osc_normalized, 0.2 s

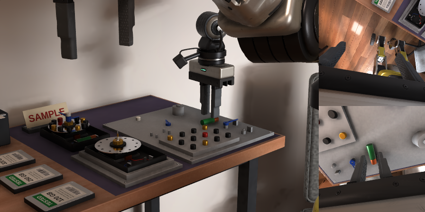R 408 -249 890, 0 0 -100, 95 -31 0, 24. L 298 271 1142, 0 0 -100, 0 -100 0, 110. Base. Camera -190 824 1266, 55 -79 -28, -82 -57 -1

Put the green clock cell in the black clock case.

[0.001, 0.006, -0.057, -0.001, 0.000, 0.014, 0.56, 0.000, 0.000, 0.000, 0.000, 0.000, 0.000, -1.00, 0.000, 0.000, 0.000]
